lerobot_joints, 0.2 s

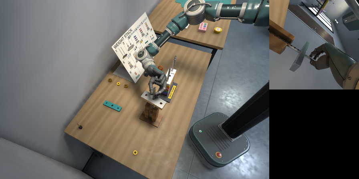R joints 70 59 -105 63 12 80 -34, 575 -242 264, 71 71 0, -71 71 0, 4, tips 16 38 124, 28 56 126, 6 56 125, -9 41 59, -20 38 54. Torso joints 768. Base. Camera 810 81 868, -22 -52 -82, -90 44 -4
{"j1.pos": 70.0, "j2.pos": 59.0, "j3.pos": -105.0, "j4.pos": 62.9, "j5.pos": 11.8, "j6.pos": 80.2, "j7.pos": -34.0, "grip.pos": 4, "thumb_x.pos": 16.1, "thumb_y.pos": 37.5, "thumb_z.pos": 124.2, "index_x.pos": 27.7, "index_y.pos": 56.3, "index_z.pos": 126.4, "middle_x.pos": 6.1, "middle_y.pos": 56.2, "middle_z.pos": 125.5, "ring_x.pos": -9.5, "ring_y.pos": 40.6, "ring_z.pos": 58.9, "little_x.pos": -20.2, "little_y.pos": 38.3, "little_z.pos": 54.4, "t1.pos": 767.7, "forward.pos": 0.0, "left.pos": 0.0, "turn_left.pos": 0.0}

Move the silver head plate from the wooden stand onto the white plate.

{"j1.pos": 74.8, "j2.pos": 63.1, "j3.pos": -103.8, "j4.pos": 69.2, "j5.pos": 9.7, "j6.pos": 77.5, "j7.pos": -29.0, "grip.pos": 0, "thumb_x.pos": 19.0, "thumb_y.pos": 68.9, "thumb_z.pos": 108.8, "index_x.pos": 22.1, "index_y.pos": 42.2, "index_z.pos": 120.8, "middle_x.pos": 5.3, "middle_y.pos": 41.3, "middle_z.pos": 117.6, "ring_x.pos": -9.8, "ring_y.pos": 40.0, "ring_z.pos": 59.2, "little_x.pos": -19.6, "little_y.pos": 38.2, "little_z.pos": 54.6, "t1.pos": 767.9, "forward.pos": 0.0, "left.pos": 0.0, "turn_left.pos": 0.0}
